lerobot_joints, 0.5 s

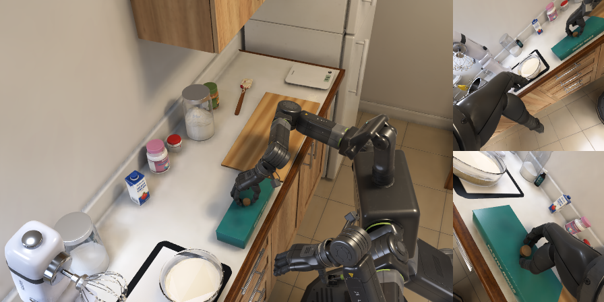R joints 104 30 -78 115 65 -90 73, 482 -36 74, 3 2 -100, 98 17 3, 34, tips 16 22 124, 25 71 126, 7 70 126, -10 42 57, -22 41 52. L joints 139 79 -66 107 112 -112 20, 303 374 283, 0 0 -100, -94 34 0, 96, tips 15 12 123, 21 -106 124, 4 -106 125, -13 -107 122, -28 -104 102. Torso joints 203. Base. Camera 371 1023 1331, 11 -72 -69, -99 -10 -6
{"right_j1.pos": 104.4, "right_j2.pos": 29.6, "right_j3.pos": -77.7, "right_j4.pos": 114.7, "right_j5.pos": 64.6, "right_j6.pos": -90.3, "right_j7.pos": 73.4, "right_grip.pos": 35, "right_thumb_x.pos": 15.5, "right_thumb_y.pos": 22.3, "right_thumb_z.pos": 124.4, "right_index_x.pos": 25.1, "right_index_y.pos": 71.3, "right_index_z.pos": 125.8, "right_middle_x.pos": 6.6, "right_middle_y.pos": 70.4, "right_middle_z.pos": 125.6, "right_ring_x.pos": -10.0, "right_ring_y.pos": 42.4, "right_ring_z.pos": 57.5, "right_little_x.pos": -22.0, "right_little_y.pos": 41.0, "right_little_z.pos": 52.2, "left_j1.pos": 139.5, "left_j2.pos": 79.1, "left_j3.pos": -65.7, "left_j4.pos": 107.2, "left_j5.pos": 112.1, "left_j6.pos": -112.2, "left_j7.pos": 19.7, "left_grip.pos": 100, "left_thumb_x.pos": 15.1, "left_thumb_y.pos": 12.0, "left_thumb_z.pos": 123.1, "left_index_x.pos": 21.1, "left_index_y.pos": -105.7, "left_index_z.pos": 124.2, "left_middle_x.pos": 4.0, "left_middle_y.pos": -106.2, "left_middle_z.pos": 125.3, "left_ring_x.pos": -12.5, "left_ring_y.pos": -106.9, "left_ring_z.pos": 121.5, "left_little_x.pos": -28.1, "left_little_y.pos": -104.4, "left_little_z.pos": 102.2, "t1.pos": 203.3, "forward.pos": 0.0, "left.pos": 0.0, "turn_left.pos": 0.0}

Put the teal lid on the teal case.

{"right_j1.pos": 104.4, "right_j2.pos": 29.6, "right_j3.pos": -77.7, "right_j4.pos": 114.7, "right_j5.pos": 64.6, "right_j6.pos": -90.3, "right_j7.pos": 73.4, "right_grip.pos": 59, "right_thumb_x.pos": 15.5, "right_thumb_y.pos": 10.6, "right_thumb_z.pos": 124.4, "right_index_x.pos": 24.1, "right_index_y.pos": 82.7, "right_index_z.pos": 125.1, "right_middle_x.pos": 6.5, "right_middle_y.pos": 82.4, "right_middle_z.pos": 125.6, "right_ring_x.pos": -10.0, "right_ring_y.pos": 40.7, "right_ring_z.pos": 64.8, "right_little_x.pos": -21.6, "right_little_y.pos": 39.6, "right_little_z.pos": 58.3, "left_j1.pos": 139.5, "left_j2.pos": 79.1, "left_j3.pos": -65.7, "left_j4.pos": 107.2, "left_j5.pos": 112.1, "left_j6.pos": -112.2, "left_j7.pos": 19.7, "left_grip.pos": 100, "left_thumb_x.pos": 15.1, "left_thumb_y.pos": 12.0, "left_thumb_z.pos": 123.1, "left_index_x.pos": 21.1, "left_index_y.pos": -105.7, "left_index_z.pos": 124.2, "left_middle_x.pos": 4.0, "left_middle_y.pos": -106.2, "left_middle_z.pos": 125.3, "left_ring_x.pos": -12.5, "left_ring_y.pos": -106.9, "left_ring_z.pos": 121.5, "left_little_x.pos": -28.1, "left_little_y.pos": -104.4, "left_little_z.pos": 102.2, "t1.pos": 203.3, "forward.pos": 0.0, "left.pos": 0.0, "turn_left.pos": 0.0}
